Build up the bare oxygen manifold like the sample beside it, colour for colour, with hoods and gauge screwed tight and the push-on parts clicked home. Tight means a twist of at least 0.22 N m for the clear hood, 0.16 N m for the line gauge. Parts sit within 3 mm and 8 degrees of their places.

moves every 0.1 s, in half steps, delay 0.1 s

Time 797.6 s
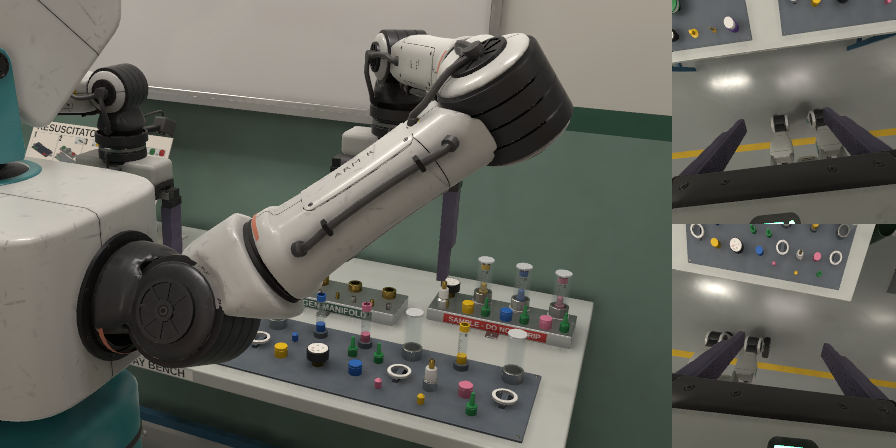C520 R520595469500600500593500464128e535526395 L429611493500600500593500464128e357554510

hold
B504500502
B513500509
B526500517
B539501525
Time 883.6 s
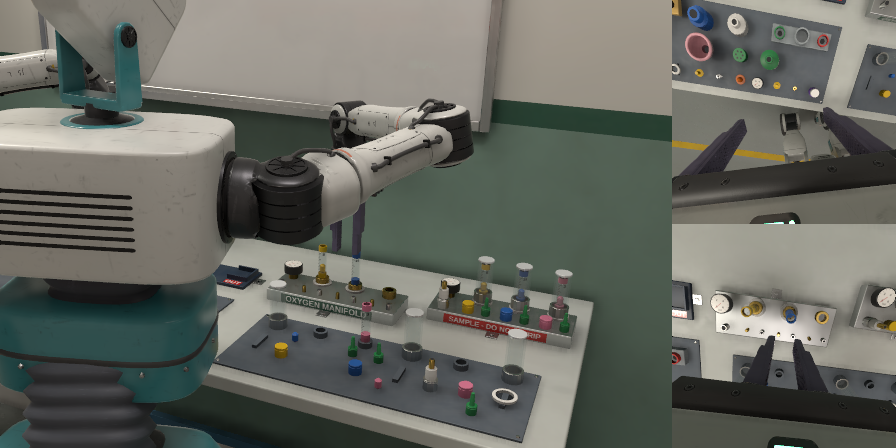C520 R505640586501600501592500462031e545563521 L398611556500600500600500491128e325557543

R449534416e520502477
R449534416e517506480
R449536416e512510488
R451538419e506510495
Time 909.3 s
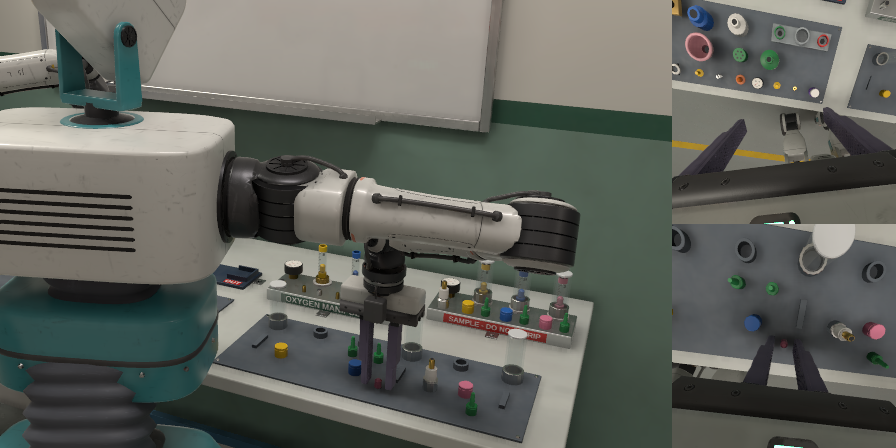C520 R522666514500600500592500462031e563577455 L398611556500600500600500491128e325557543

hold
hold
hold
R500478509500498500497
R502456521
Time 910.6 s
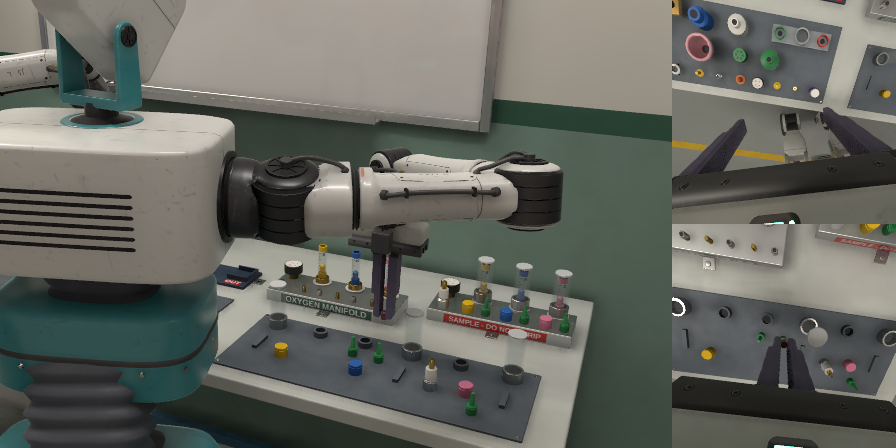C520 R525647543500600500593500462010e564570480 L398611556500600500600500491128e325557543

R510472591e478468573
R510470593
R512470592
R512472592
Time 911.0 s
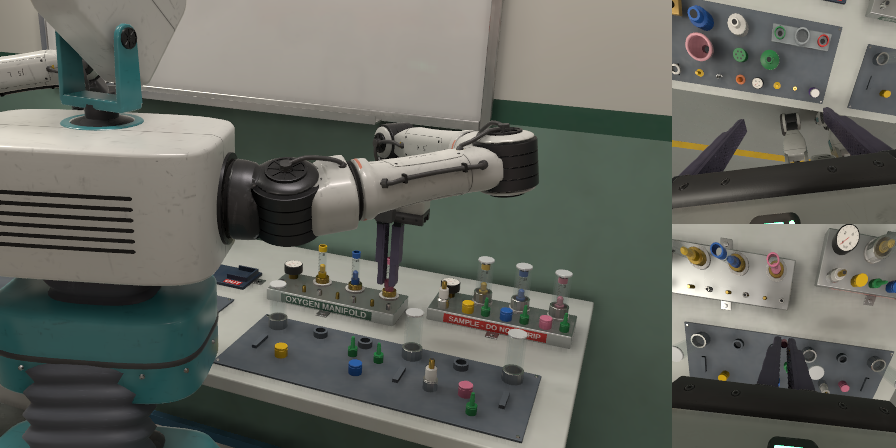C520 R528641564500600499593500462010e559564496 L398611556500600500600500491128e326557543

R510474591
R510476587
R509488572
R509502554
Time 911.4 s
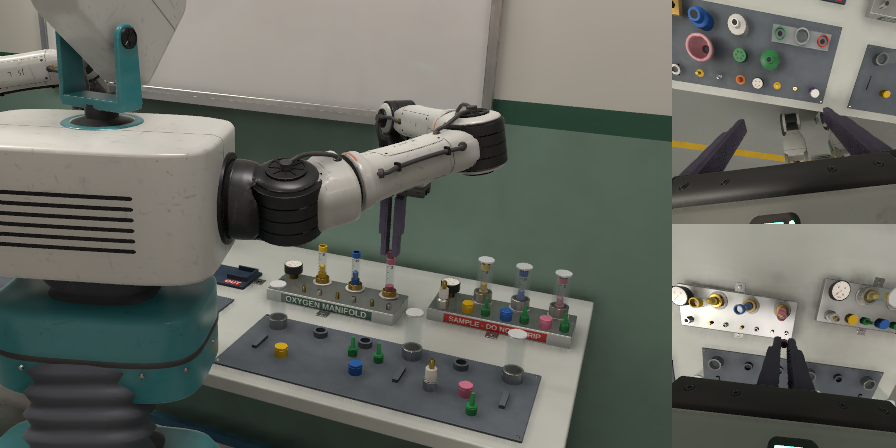C520 R530635584500600499593500462010e551561512 L398611556500600501600500491128e326557543

R507516532
R503522514
R503516505
hold
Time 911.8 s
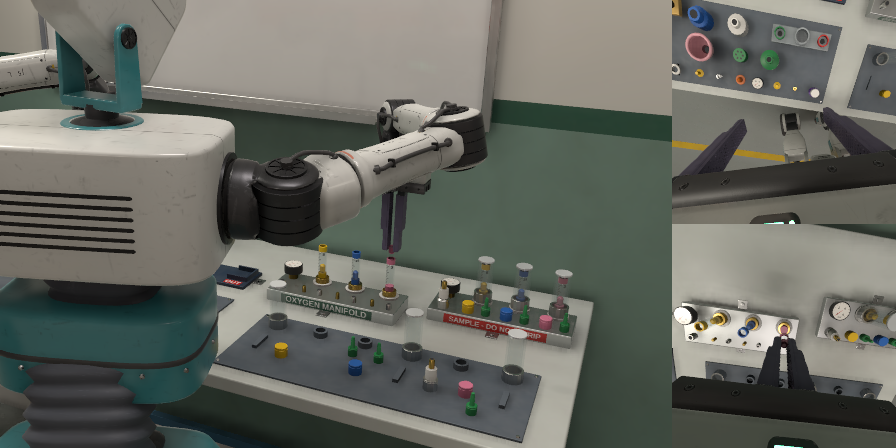C520 R531637592500600500593500462010e546563519 L398611556500600500600500491128e326557543

hold
hold
R500502500
R498506501
R499514498
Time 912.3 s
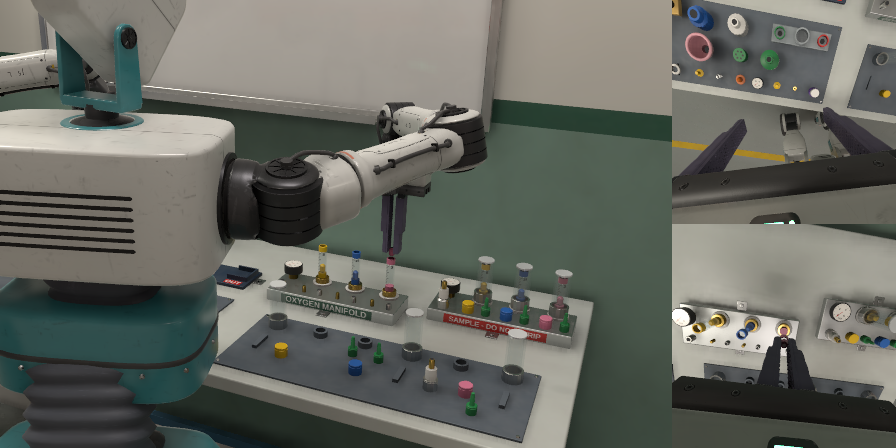C520 R531638592500600500593500462010e546563519 L398611556500600500600500491128e326557543

R499518498
R500512500
hold
hold
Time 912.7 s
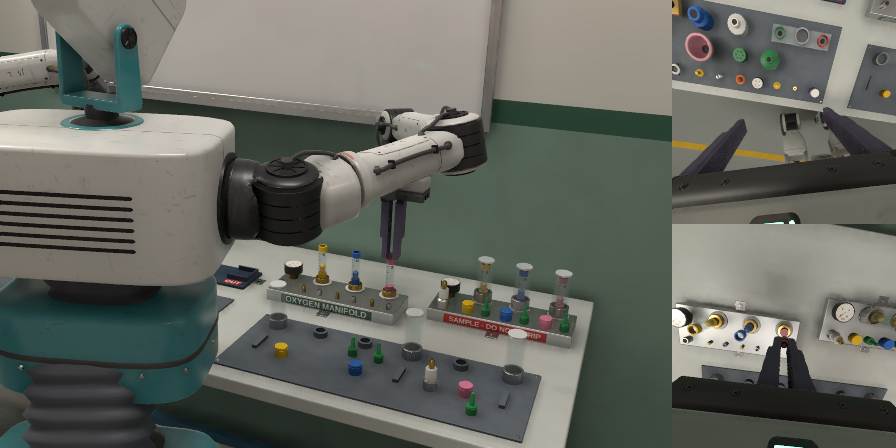C520 R531641592500600500593500462010e546564519 L398611556500600500600500491128e326557543

hold
R500500500500500500508
hold
hold
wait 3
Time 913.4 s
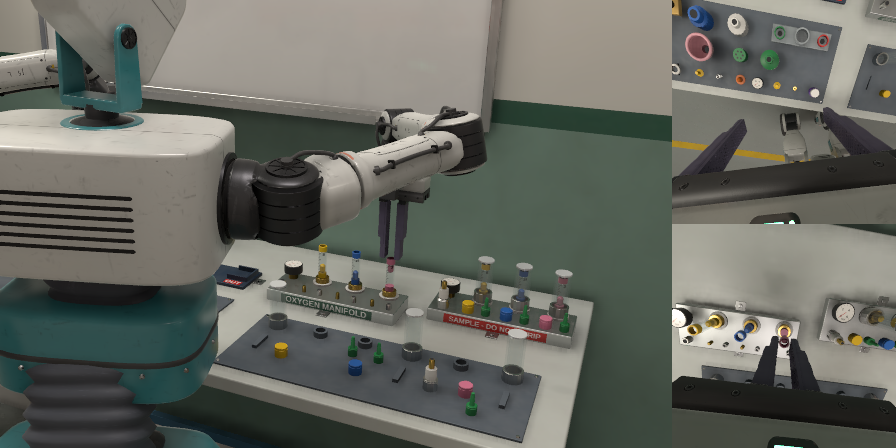C520 R531641592500600500593500462018e546564519 L398611556500600500600500491128e326557543

hold
hold
R496478497500500500533
R487460493
R468464485e503478492
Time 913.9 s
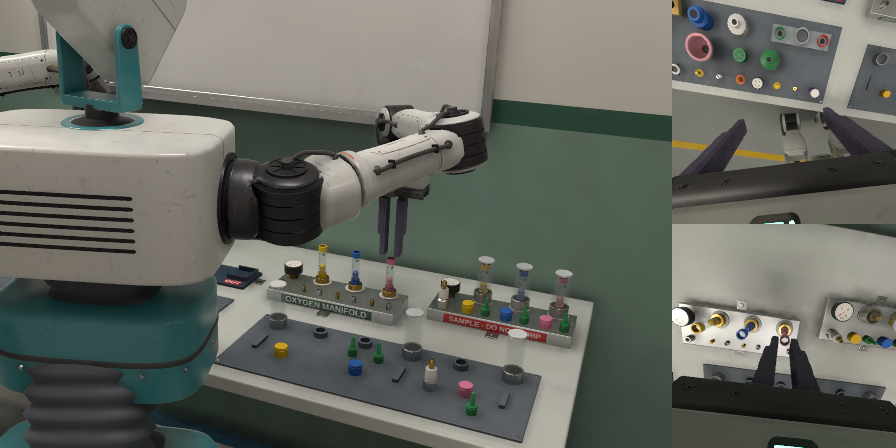C520 R530638591500600500593500462018e547564519 L398611556500600500600500491128e326557543

R448480477e503480492
R430494468
R416502461
R411504460
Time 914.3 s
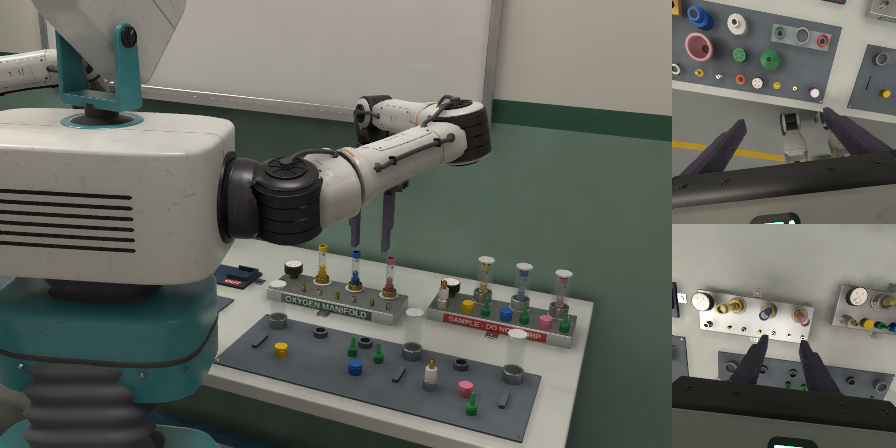C520 R518635585500600500593500462051e547560517 L398611556500600500600500491128e326557543

R409504460
R409506460
R410506458e482488518
R410506458
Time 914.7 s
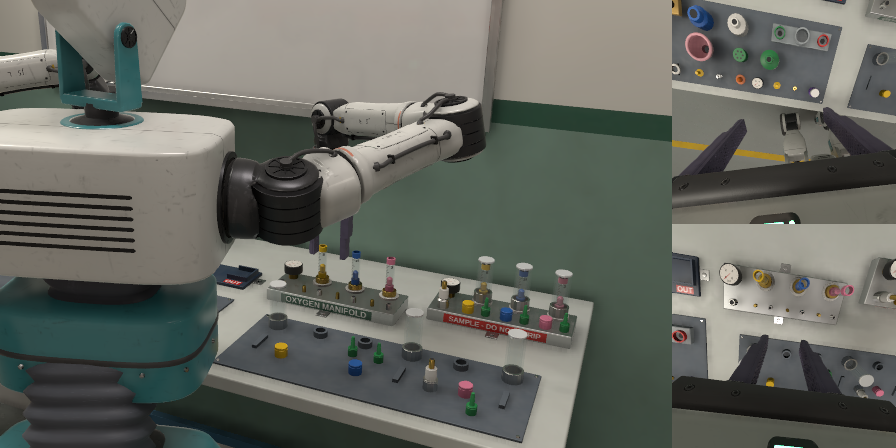C520 R497636577501600500593500462051e546559519 L398611556500600500600500491128e326557543

R413506460
R425514466
R442522473
R462526483
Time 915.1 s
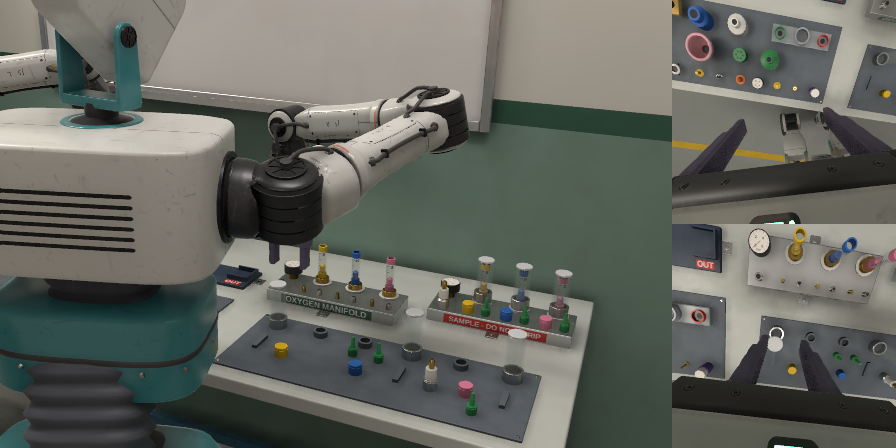C520 R478639568501600500592500462051e539558525 L398611556500600500600500491128e326557543

R483526493
R495516498
hold
R500500500
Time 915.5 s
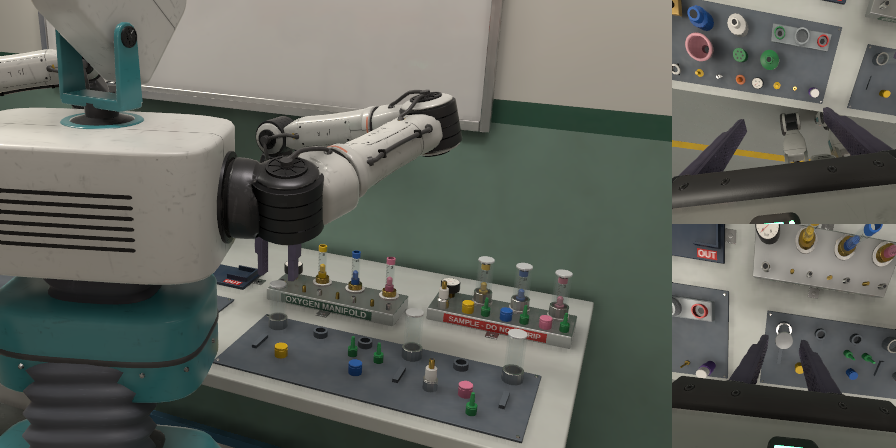C520 R476642567500600500593500462051e538559527 L398611556500600500600500491128e325557543

hold
R500504500
R500520500
R500536500
R500542500e495512507
R500538500
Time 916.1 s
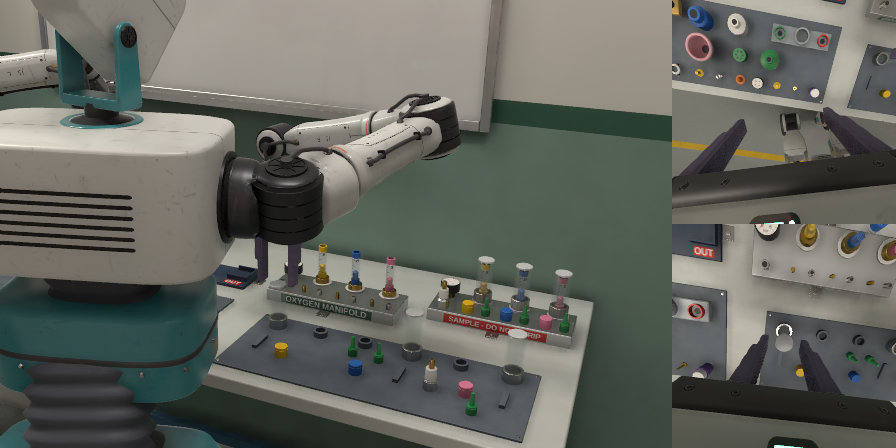C520 R476646567500600500593500462051e538561527 L398611556500600500600500491128e325557543

R500522500
R502510499
hold
hold
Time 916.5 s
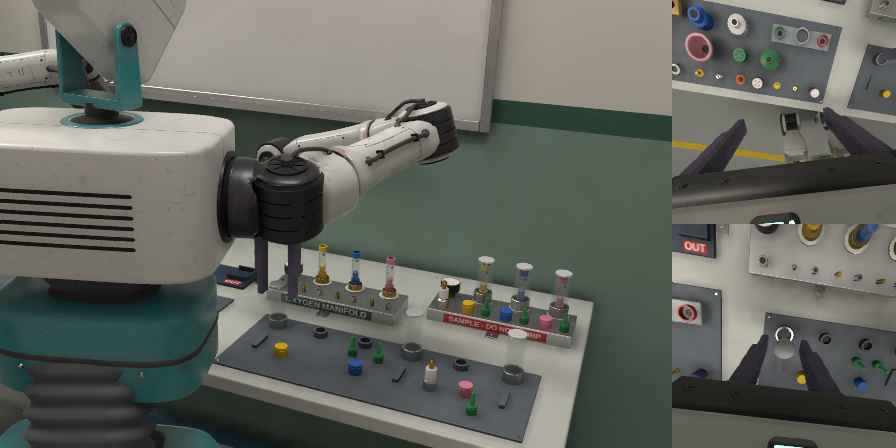C520 R476652567500600500593500462051e537563528 L398611556500600500600500491128e325557543

R500500500500500500475
hold
hold
hold
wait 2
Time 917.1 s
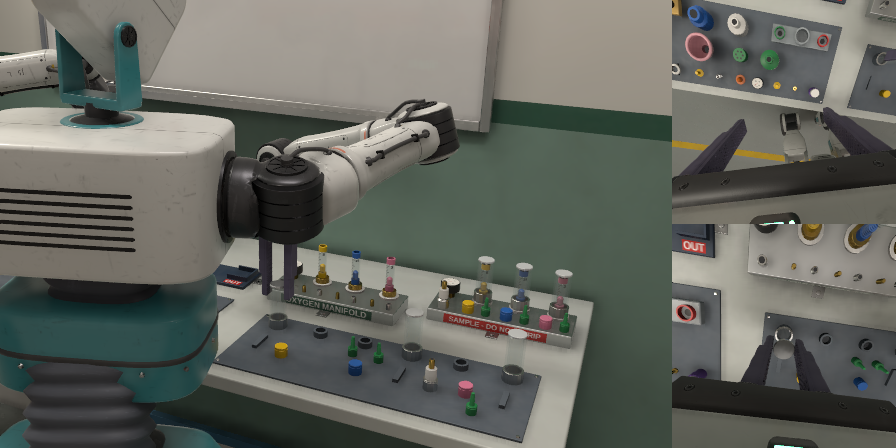C520 R476652566500600500593500462031e537563528 L398611556500600500600500491128e325557543

hold
hold
R503474505500500500494
R506448513
R516438532
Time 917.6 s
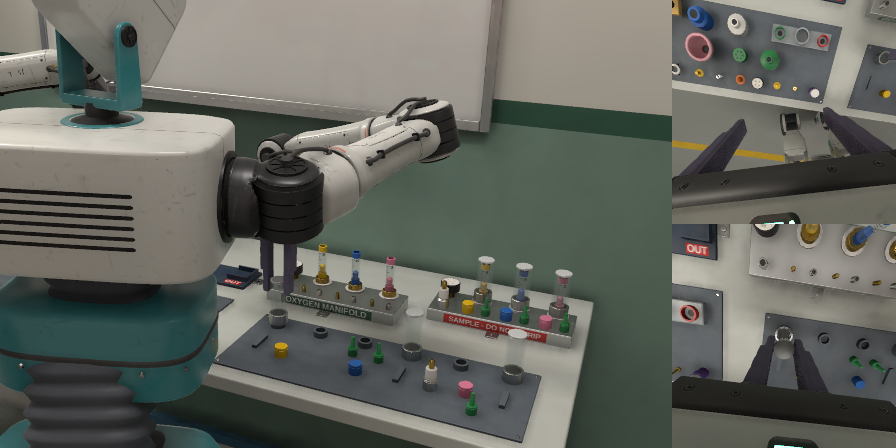C520 R477648567500600500593500462031e537562528 L398611556500600500600500491128e325557543

R526438552
R533440566
R536442573
R539442574
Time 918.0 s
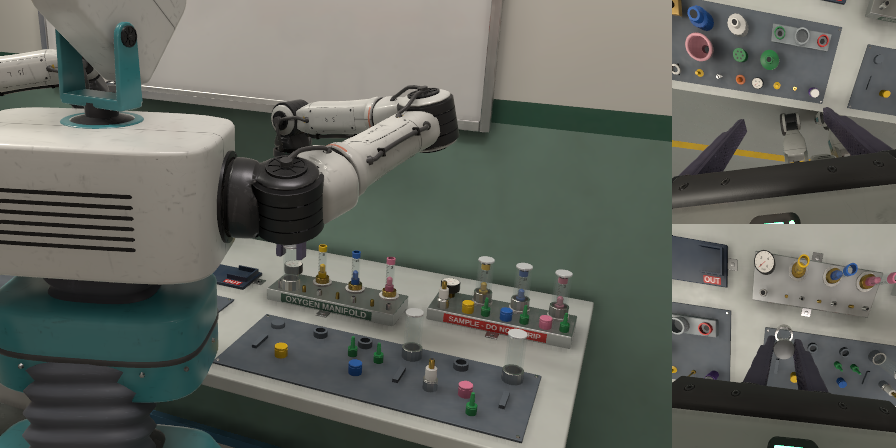C520 R483635579500600499593500462031e537558527 L398611556500600500600500491128e325557543

R540442576
R540446576e467480519
R538454573
R534472564
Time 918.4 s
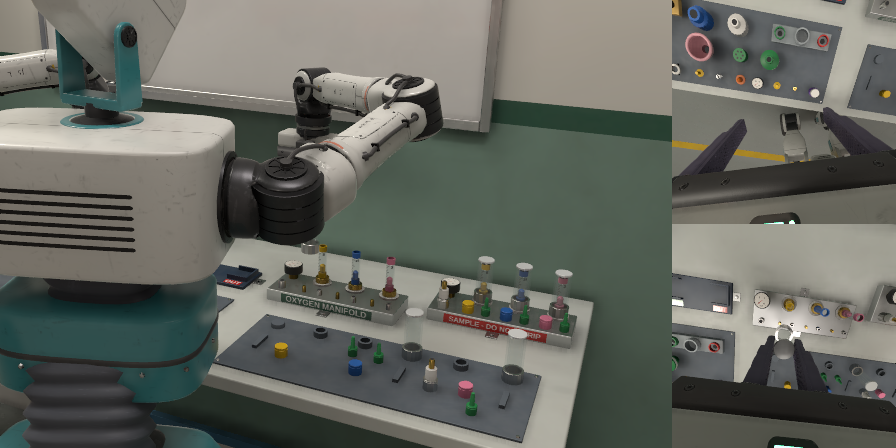C520 R492621598500600499593500462031e529554532 L398611556500600500600500491128e326557543

R526498552
R517534534
R509564518
R504580507
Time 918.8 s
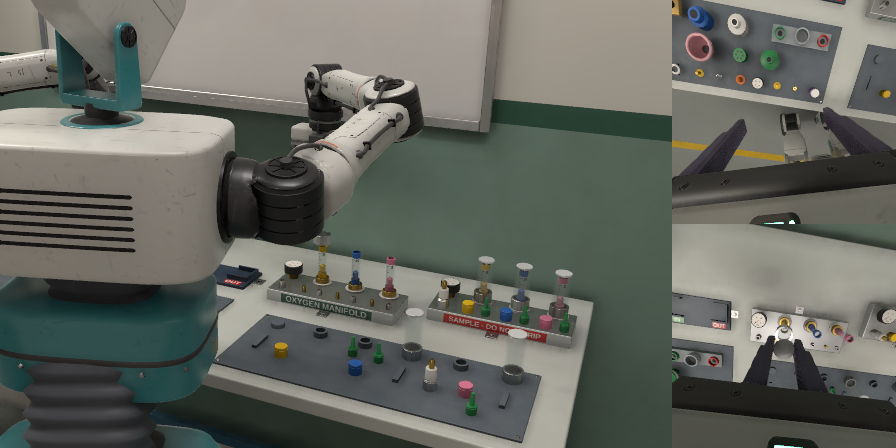C520 R496625606500600499593500462031e524556536 L398611556500600500600500491128e326557543

R501580502
R499560498
R500538500
R500518500
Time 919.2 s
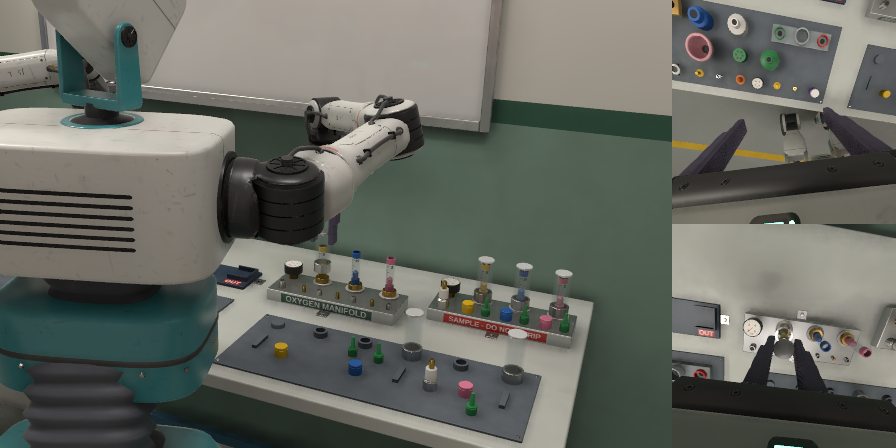C520 R496640606500600500593500462031e525564537 L398611556500600500600500491128e325557543

hold
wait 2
R500502500
R500504500
R500508500
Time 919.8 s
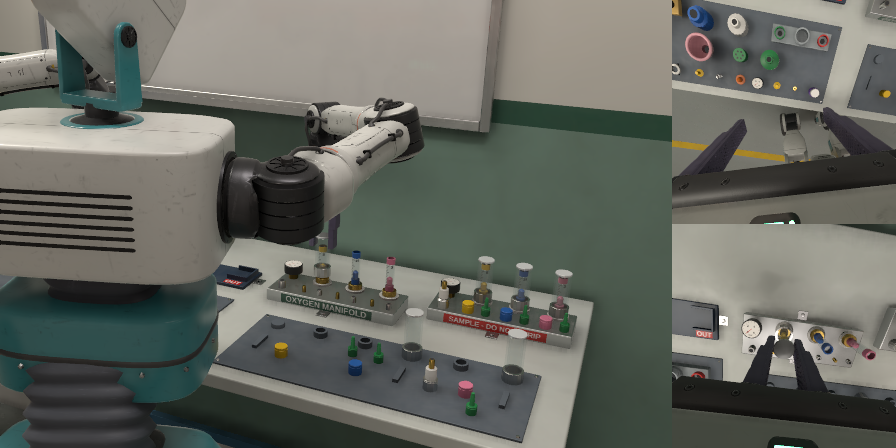C520 R496642606500600500593500462031e525565537 L398611556500600500600500491128e325557543

R500512500
R500514500
R500510500
R500506500
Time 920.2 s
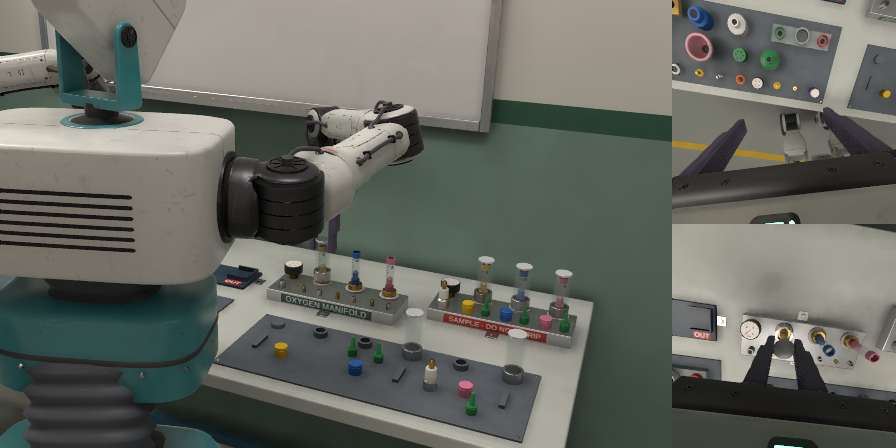C520 R496644606500600500593500462031e525566537 L398611556500600500600500491128e325557543

hold
hold
R500504500500546500500
R500504500500590500500
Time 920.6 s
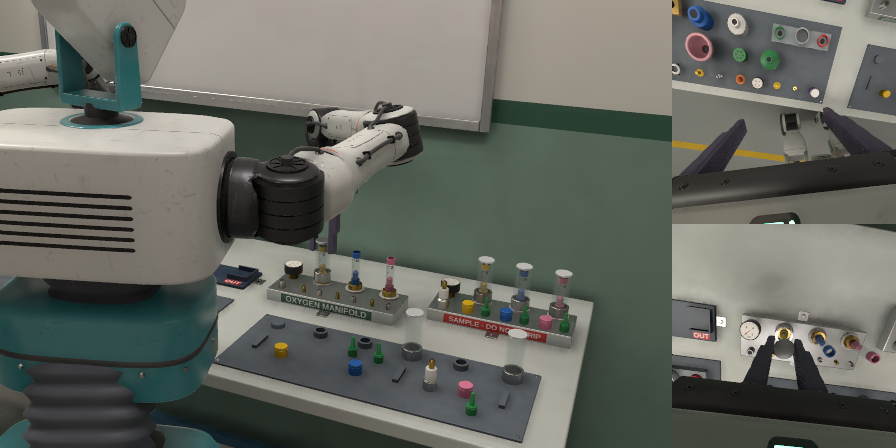C520 R496645606500600500591500458031e524566537 L398611556500600500600500491128e325557543

R500504500500604500500e496490502
R500504500500606500500
R500504500500606500500
R500504500500606500500
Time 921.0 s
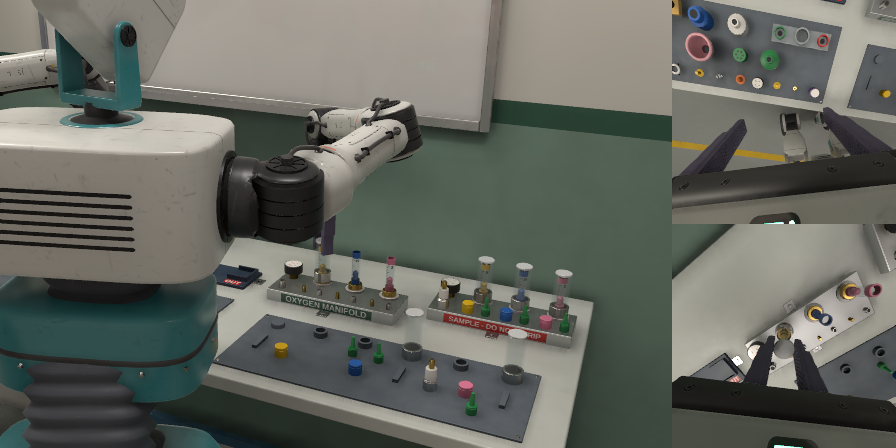C520 R496645606500600500534500406031e524565537 L398611556500600500600500491128e325557543

R500504500500606500500
R499504498500606500500
R501504497500606500500
R501504497500606500500e497486499
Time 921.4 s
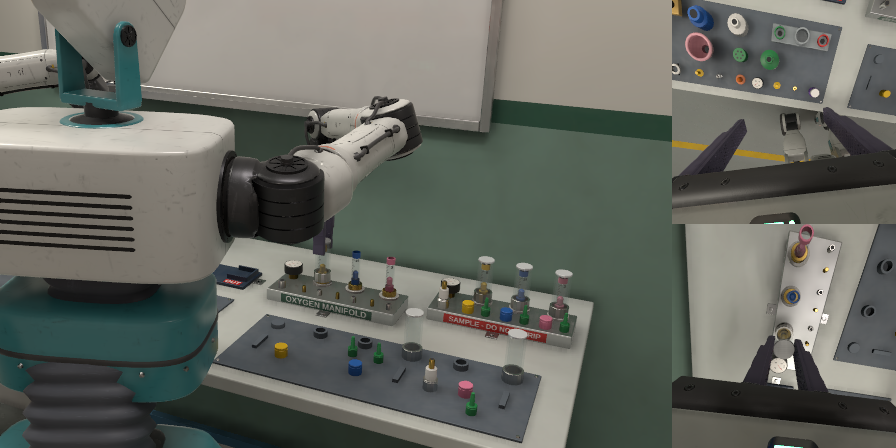C520 R496645606500600500456500410031e524564538 L398611556500600500600500491128e325557543

R499504498500606500500
R499504498500606500500
R499504498500606500500
R499504498500606500500
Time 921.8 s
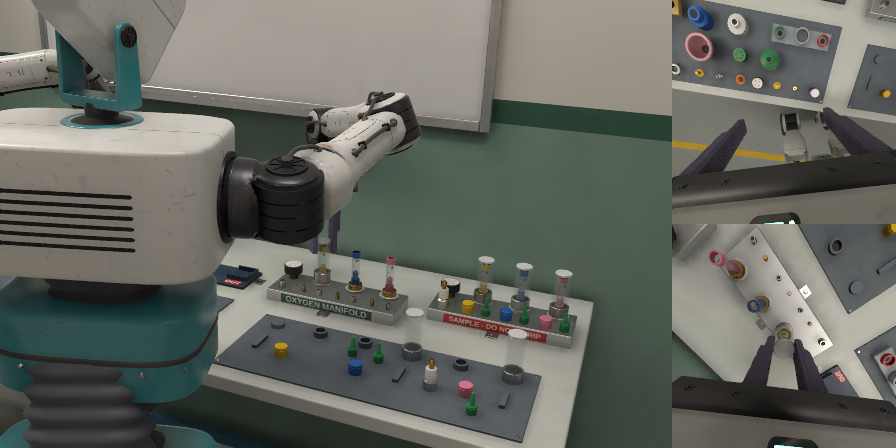C520 R496645606500600500402500480031e523561538 L398611556500600500600500491128e325557543

R499504498500606500500
R498504496500604500500
R498504496500604500500
R498504496500606500500
